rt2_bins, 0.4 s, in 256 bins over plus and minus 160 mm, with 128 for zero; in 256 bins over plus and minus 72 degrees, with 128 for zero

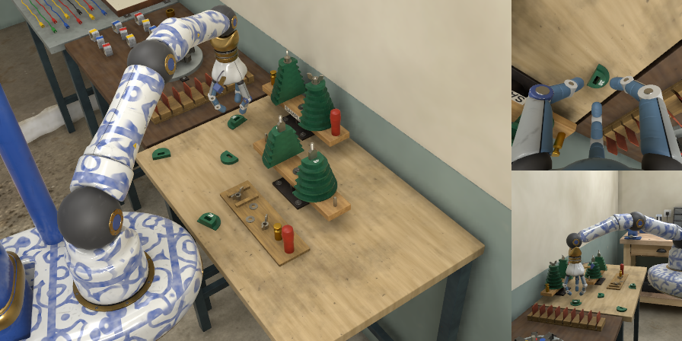R 399 537 65, 0 0 -100, -53 85 0, 45, tips 0 -31 147, 27 16 147, -26 15 146. Base. Camera 257 -822 1040, 10 74 -67, 97 -21 -10

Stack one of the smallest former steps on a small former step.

0 127 131 124 128 128 128 174 128 128 128 128 128 128 128 128 128 128 128 128
